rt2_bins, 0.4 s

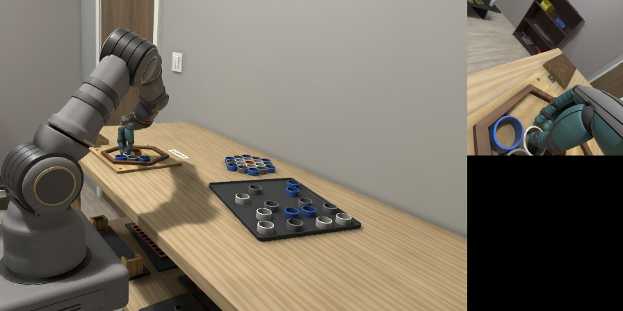R 366 395 26, -4 4 -100, -10 99 5, 11, tips 12 26 105, 18 51 106, 3 50 105. Base. Camera -71 -665 374, 60 75 -28, 79 -60 10

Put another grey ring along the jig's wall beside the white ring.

0 128 127 140 128 128 128 219 128 129 128 128 127 128 128 128 128 128 128 128
